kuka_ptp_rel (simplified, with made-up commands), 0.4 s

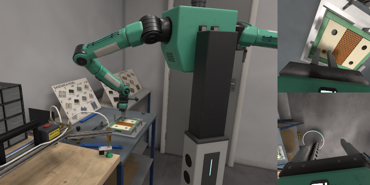R joints 110 111 -97 137 -86 103 -133, 285 -488 462, -1 0 -100, -35 -94 0, 110. L joints 56 57 -111 107 -130 53 -42, 382 318 46, 0 1 -100, -94 34 1, 24. Torso joints 920. Base. Camera -882 582 550, 93 -28 -24, -28 -96 2

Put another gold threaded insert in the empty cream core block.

R: PTP_REL {A1 0.00, A2 0.05, A3 -0.02, A4 0.03, A5 -0.03, A6 -0.02, A7 -0.02}
L: PTP_REL {A1 1.03, A2 1.14, A3 0.32, A4 1.86, A5 0.65, A6 1.25, A7 -0.30}
L: GRIP(29.8)
